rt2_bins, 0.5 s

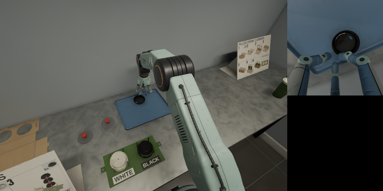R 625 -97 67, -1 0 -100, 87 50 -1, 19, tips 0 -18 145, 14 8 144, -15 9 144. Base. Camera 46 176 685, 64 -30 -71, -42 -91 0

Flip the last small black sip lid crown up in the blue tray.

0 125 127 97 128 128 128 209 128 123 130 134 132 131 123 132 131 128 128 128
